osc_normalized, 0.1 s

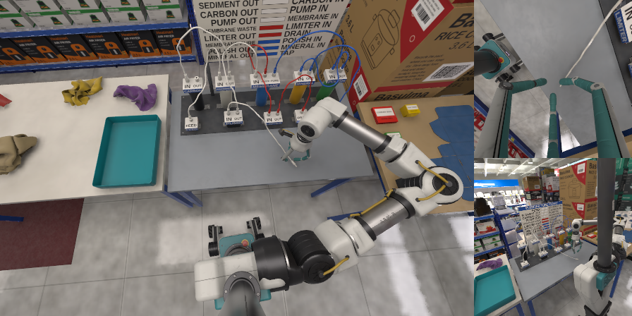R 436 -303 907, 0 0 -100, 43 -90 0, 32, tips 0 -22 200, 19 12 199, -20 12 199. Base. Camera 154 -13 1740, 35 -6 -93, -16 -99 0

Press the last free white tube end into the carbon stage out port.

[0.000, 0.005, 0.002, 0.000, 0.000, 0.000, 0.63, 0.000, 0.000, 0.000, 0.000, 0.000, 0.000, 0.000, 0.000, 0.000, -0.011, -0.099, 0.000]
